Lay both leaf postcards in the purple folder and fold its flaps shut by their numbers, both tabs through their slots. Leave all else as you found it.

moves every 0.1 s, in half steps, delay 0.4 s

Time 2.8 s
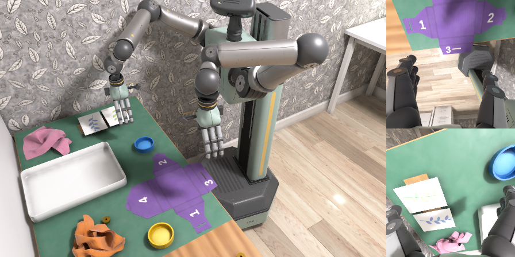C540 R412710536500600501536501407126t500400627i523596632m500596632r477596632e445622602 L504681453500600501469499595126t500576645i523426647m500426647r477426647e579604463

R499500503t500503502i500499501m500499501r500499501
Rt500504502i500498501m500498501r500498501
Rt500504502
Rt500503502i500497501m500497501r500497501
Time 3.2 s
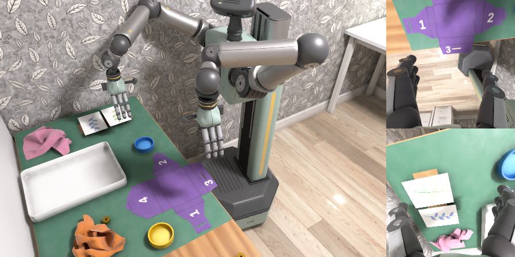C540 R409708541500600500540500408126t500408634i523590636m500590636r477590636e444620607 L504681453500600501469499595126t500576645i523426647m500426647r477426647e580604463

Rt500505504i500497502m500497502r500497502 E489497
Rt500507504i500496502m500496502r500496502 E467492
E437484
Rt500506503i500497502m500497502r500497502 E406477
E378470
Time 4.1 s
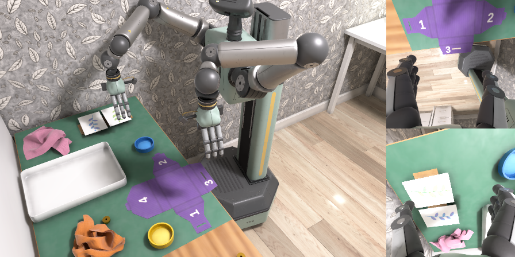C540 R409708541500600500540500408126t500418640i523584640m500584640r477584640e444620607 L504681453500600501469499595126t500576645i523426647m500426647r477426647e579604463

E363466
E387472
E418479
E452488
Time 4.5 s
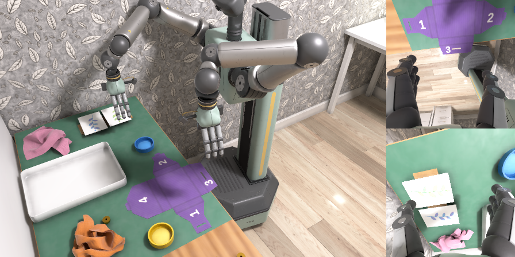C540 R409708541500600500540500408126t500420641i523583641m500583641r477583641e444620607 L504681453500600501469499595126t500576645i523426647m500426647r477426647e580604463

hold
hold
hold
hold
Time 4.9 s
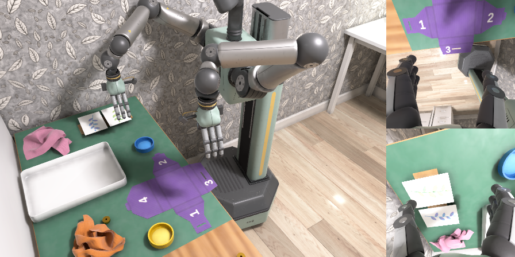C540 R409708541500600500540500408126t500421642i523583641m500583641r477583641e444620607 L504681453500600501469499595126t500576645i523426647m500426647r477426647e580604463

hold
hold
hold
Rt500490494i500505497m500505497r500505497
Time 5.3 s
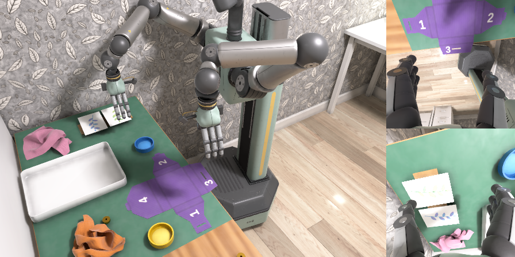C540 R409708541500600500540500408126t500421642i523583641m500583641r477583641e444620607 L504681453500600501469499595126t500576645i523426647m500426647r477426647e580604463

hold
Rt500492495
E503505
E516527
E535558
Rt500499500 E554588
E563604
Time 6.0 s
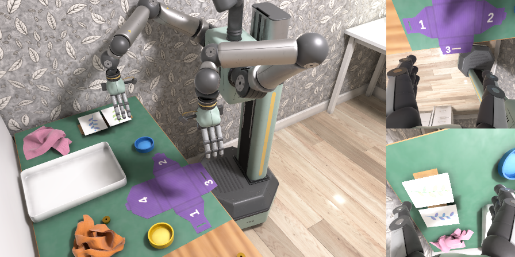C540 R409708541500600500540500408126t500412637i523587638m500587638r477587638e444620607 L504681453500600501469499595126t500576645i523426647m500426647r477426647e580604463

E560600
E545574
hold
hold
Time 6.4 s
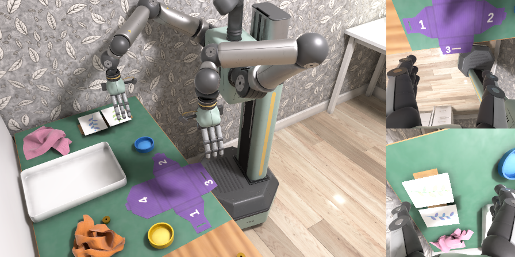C540 R409708541500600500540500408126t500411636i523587638m500587638r477587638e444620607 L504681453500600501469499595126t500576645i523426647m500426647r477426647e580604463

hold
hold
hold
hold
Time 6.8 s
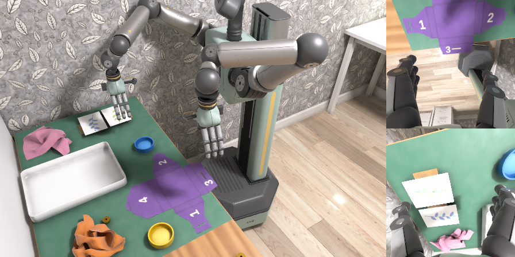C540 R409708541500600500540500408126t500411636i523587638m500587638r477587638e444620607 L504681453500600501469499595126t500576645i523426647m500426647r477426647e580604463

hold
B501502503
B506509512
B512518526
B518528539
B523537551
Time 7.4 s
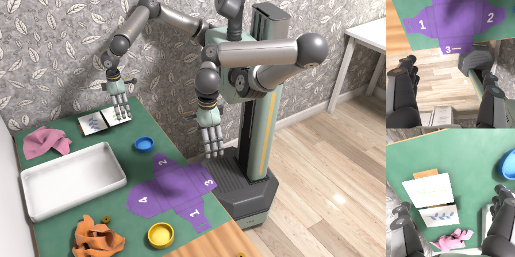C540 R409708541500600500540500408126t500411636i523587638m500587638r477587638e444620607 L504681453500600501469499595126t500576645i523426647m500426647r477426647e580604463

B527544560
B530549568
B532552573
B532554575
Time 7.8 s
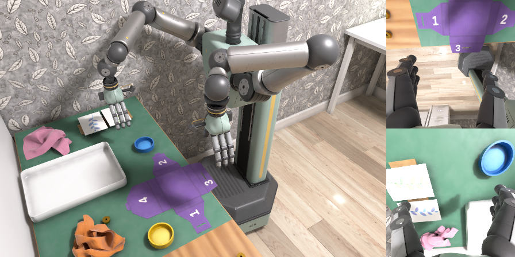C540 R410708519500600500548500412126t500411636i523587638m500587638r477587638e440620591 L512680440500600501460500592126t500576645i523426647m500426647r477426647e585604458

B532554574
B530552572
B529548567
B526542559
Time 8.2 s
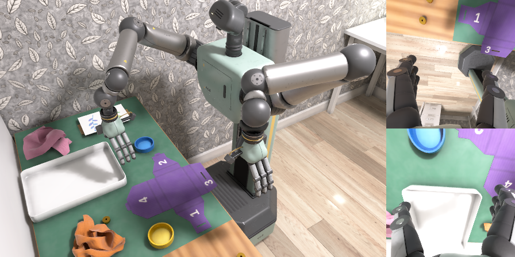C540 R421709466500600500565500424126t500411636i523587638m500587638r477587638e435620546 L537681410500600501442499582126t500576645i523426647m500426647r477426647e604604444

B521535548
B516527538
B511516524
B505507511
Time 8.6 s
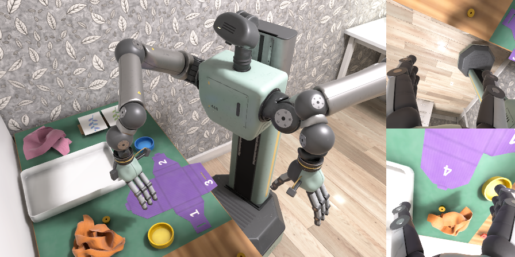C540 R443708416500600501579501439126t500411636i523587638m500587638r477587638e441620496 L569681386499600501426499568126t500576645i523426647m500426647r477426647e628604433

hold
hold
hold
hold
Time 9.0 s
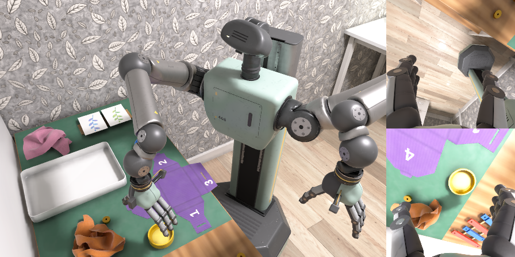C540 R457708395499600501585501448126t500411636i523587638m500587638r477587638e448620471 L586681377499600501420499560126t500576645i523426647m500426647r477426647e641604430

hold
hold
hold
hold
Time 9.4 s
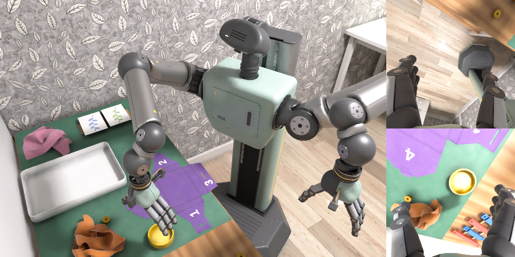C540 R457708396500600500585500447126t500411636i523587638m500587638r477587638e448620470 L585681378499600501420499560126t500576645i523426647m500426647r477426647e641604429

R500496503 L500496503
R502490501e504492495 L500490503e498490496
R500482503e502484497 L500482503e498482496
R500474503e501478496 L500474503e498474496
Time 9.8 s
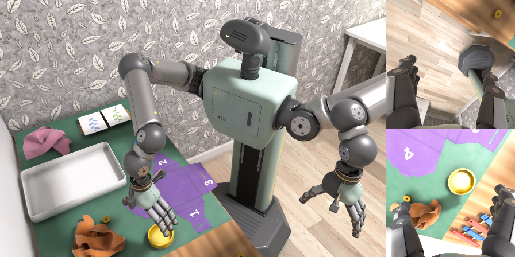C540 R457708395500600500585500447126t500411636i523587638m500587638r477587638e448620470 L585681378499600501420499560126t500576645i523426647m500426647r477426647e642604429

R499468504e501472496 L500468503e498468496
R499462502e502464497 L499460502e496462495
R499456502e502460497 L499454502e495458496
R500450503e504458498 L499450504e494454501
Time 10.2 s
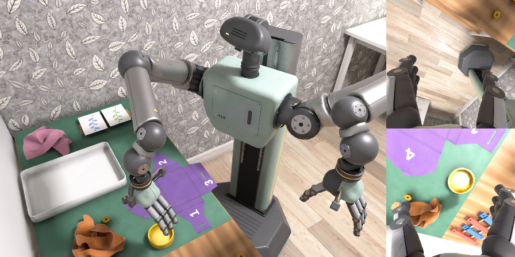C540 R457706395500600500585500447126t500411636i523587638m500587638r477587638e448618470 L585678377499600501420499560126t500576645i523426647m500426647r477426647e642602429

R499446504e504456498 L499448504e493454502
R499452504e504458498 L500452503e496456499
R500460503e502462497 L500458503e498460496
R500460503e501464496 L500460503e498460496
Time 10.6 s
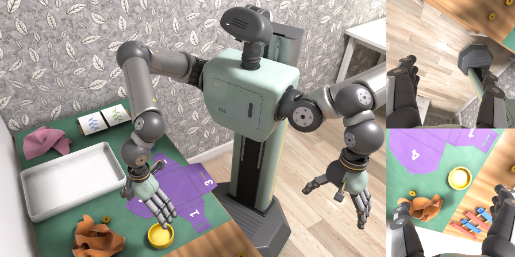C540 R457697395500600500585500447126t500411636i523587638m500587638r477587638e448610470 L585669377499600501420499560126t500576645i523426647m500426647r477426647e641594429

R500460503e502464497 L499458502e498460496
R500460503e502462497 L500458503e498460496
R500458503e502462497 L499458504e498458496
R500456503e502460497 L499456504e497456498
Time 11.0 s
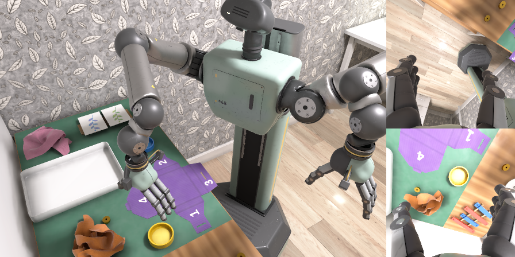C540 R457687395500600500585500447126t500411636i523587638m500587638r477587638e449601470 L585660377499600501420499560126t500576645i523426647m500426647r477426647e641585430

R500458503e502460497 L500458503e495456496
R499456504e502460497 L500456503e498458496
R498458503e502462497 L499458504e498460496
R499458502e502462497 L498458503e498458496
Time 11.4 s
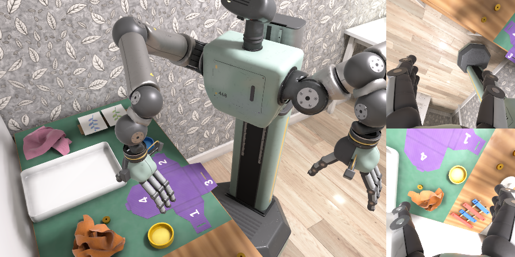C540 R457678395500600500585500447126t500411636i523587638m500587638r477587638e449592470 L585651377499600501420499560126t500576645i523426647m500426647r477426647e641576430

R500460503e501464496 L500460503e496460495
R500456503e502460497 L500456503e497458498
R499458504e502462497 L500456503e497458498
R499458504e502462497 L499458504e498458496
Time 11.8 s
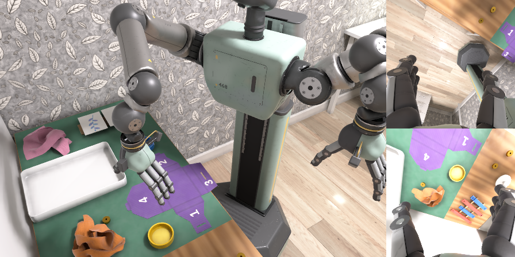C540 R457669395500600500585500447126t500411636i523587638m500587638r477587638e449583470 L585642377499600501420499560126t500576645i523426647m500426647r477426647e641567430

R499460504e501462496 L499460504e496458495
R500458503e502460497 L500456503e496458495
R500458503e502462497 L500456503e496458495
R500454503e502460497 L499456504e497456498
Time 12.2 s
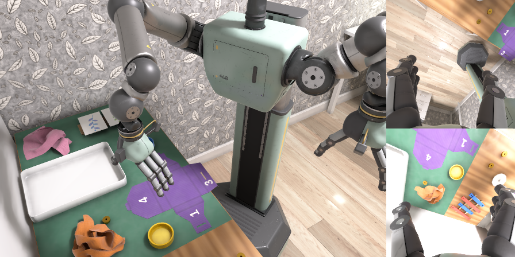C540 R457660395500600500585500447126t500411636i523587638m500587638r477587638e449574470 L585633377499600501420499560126t500576645i523426647m500426647r477426647e641558430

R499458504e502462497 L499460504e498458496
R499458504e502462497 L500458503e496458495
R499458504e502462497 L500456503e496458495
R500458503e504462495 L499456504e496458495
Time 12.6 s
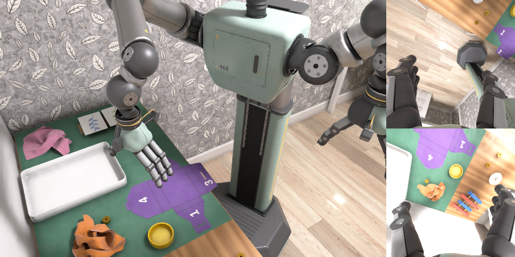C540 R457651395500600500585500447126t500411636i523587638m500587638r477587638e449565470 L585624377499600501420499560126t500576645i523426647m500426647r477426647e641549430

R500458503e504460495 L499456504e498458496
R500458503e502462497 L499458504e498458496
R499456504e502460497 L500456503e495456496
R499456504e502460497 L500456503e495458496
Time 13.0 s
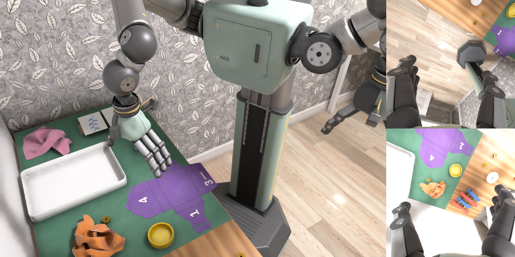C540 R457642395500600500585500447126t500411636i523587638m500587638r477587638e449556470 L585615377499600501420499560126t500576645i523426647m500426647r477426647e641540430

R499458504e502462497 L499458504e496460495
R500458503e502462497 L499458504e496458495
R500460503e501462496 L499458504e496458495
R500460503e501462496 L500460503e498458493
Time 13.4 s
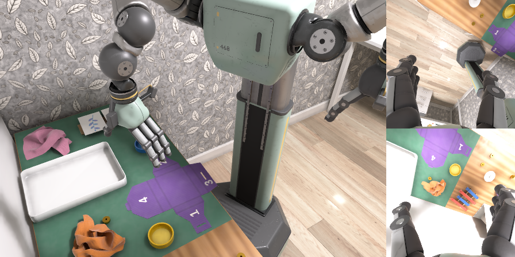C540 R457633395500600500585500447126t500411636i523587638m500587638r477587638e449547470 L585606377499600501420499560126t500576645i523426647m500426647r477426647e641531430

R499464504e499464494 L500466503e499460492
R499472504e499472494 L499472504e499468492
R499482504e501482496 L499480504e499478494
R499488504e502490497 L499486504e497488498
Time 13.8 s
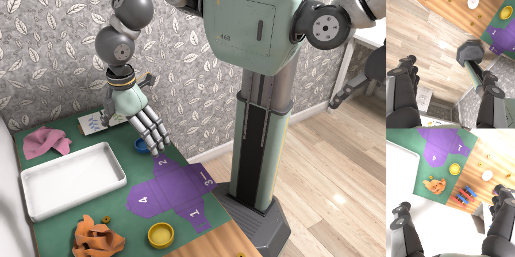C540 R457625395500600500585500447126t500411636i523587638m500587638r477587638e449538470 L585597377499600501420499560126t500576645i523426647m500426647r477426647e641522430

hold
hold
hold
hold
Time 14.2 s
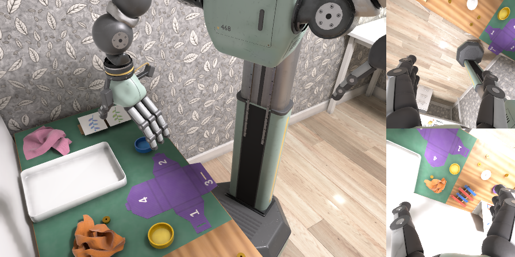C540 R457620395500600500585500447126t500411636i523587638m500587638r477587638e448531470 L585592377499600501420499560126t500576645i523426647m500426647r477426647e642515429

L503500502500496500500
L504506501500492503500
L507512498502486504500
L510518497504480505500
L512524494505474506500
L512530494504468508500
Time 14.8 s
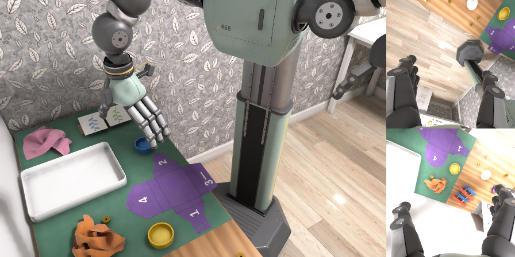C540 R457619395500600500585500447126t500411636i523587638m500587638r477587638e448531470 L585592377499600501419499559126t500576645i523426647m500426647r477426647e642515429

L512538494507464508500
L511546496509460507500
L511554496511454509500
L507562498514452508500
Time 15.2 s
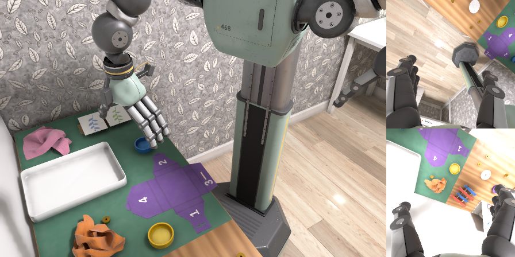C540 R457619395500600500585500447126t500411636i523587638m500587638r477587638e448531470 L587596376495600503412494547126t500576645i523426647m500426647r477426647e645520427

L502570501517448508500
L496578505521446506500
L488582509522446504500e518576464
L480586512524444501500e515586458
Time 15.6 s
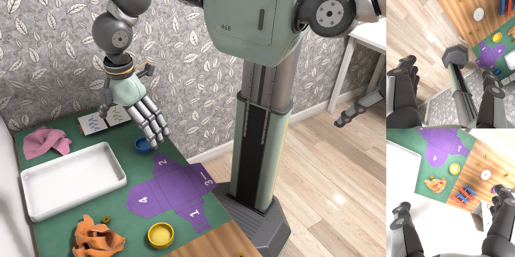C540 R457619395500600500585500447126t500411636i523587638m500587638r477587638e448531470 L590607374487599508403486517126t500576645i523426647m500426647r477426647e652530423

L471590518526444500500e508588458
L464592520528444496500e499584456
L456590524528444494500e488588453
L449586526527444491500e484590455
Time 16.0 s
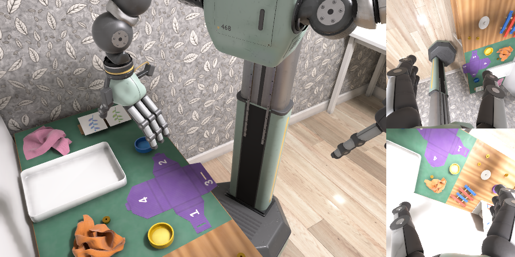C540 R457619395500600500585500447126t500411636i523587638m500587638r477587638e448531470 L589624374478596516405482476126t500576645i523426647m500426647r477426647e657544417

L442582529527446488500e476588453
L437574529527448485500
L432570528525448481500
L432564528522448479500
